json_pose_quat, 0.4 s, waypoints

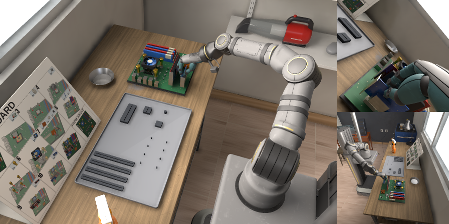R 416 -394 76, 19 2 -98, 98 6 19, 0, tips 13 37 103, 20 44 105, 5 44 105. Base. Camera 208 522 926, 18 -63 -76, -95 -31 3
{"arm": {"position": [0.416, -0.394, 0.076], "rotation": [0.062, 0.681, 0.726, 0.073], "gripper": 0.000, "thumb": [0.013, 0.037, 0.103], "index": [0.020, 0.044, 0.105], "middle": [0.005, 0.044, 0.105]}, "base": [0.000, 0.000, 0.000]}

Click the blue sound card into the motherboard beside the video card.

{"arm": {"position": [0.415, -0.394, 0.060], "rotation": [0.058, 0.685, 0.723, 0.073], "thumb": [0.020, 0.077, 0.071], "index": [0.013, 0.020, 0.089], "middle": [0.003, 0.023, 0.089]}}
